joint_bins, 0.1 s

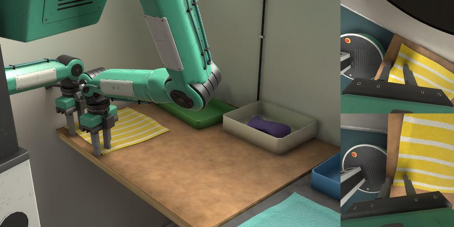R joints 31 -1 -90 77 -149 79 -8, 325 131 15, 1 0 -100, 100 4 1, 34. L joints -12 11 -4 100 10 -85 98, 376 293 14, 2 0 -100, 100 4 2, 34. Torso joints 823. Base. Camera -484 -729 639, 73 55 -41, 59 -81 -2

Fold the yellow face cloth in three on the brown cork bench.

129 128 129 128 129 128 127 55 129 128 128 128 128 127 128 55 128 128 128 128
